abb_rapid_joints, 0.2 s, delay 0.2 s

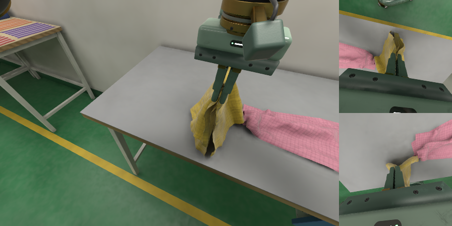R joints 143 27 -110 76 -97 113 33, 615 -166 336, 0 3 -100, -42 -91 -3, 2. L joints 141 -5 -91 80 157 -111 96, 460 -99 335, 0 0 -100, 44 90 0, 4. Torso joints 125. Base. Head 0 48. Camera 252 0 515, 67 0 -74, 0 -100 0
T_ROB_R: MoveAbsJ [143.4,26.8,-109.8,76.2,-96.6,112.9,33.3], vmax, fine, tool0;
T_ROB_R: g_MoveTo 1.8;
T_ROB_L: MoveAbsJ [141.4,-4.9,-91.2,80.2,157.1,-111.4,95.6], vmax, fine, tool0;
T_ROB_L: g_MoveTo 3.5;
Set_torso [124.8];
Set_base [0.0,0.0,0.0];
Set_head [0.0,48.1];

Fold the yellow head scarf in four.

T_ROB_R: MoveAbsJ [146.7,29.9,-111.2,76.9,-97.2,116.2,33.5], vmax, fine, tool0;
T_ROB_R: g_MoveTo 0.0;
T_ROB_L: MoveAbsJ [142.9,-8.6,-89.6,74.1,160.5,-115.5,92.4], vmax, fine, tool0;
T_ROB_L: g_MoveTo 4.7;
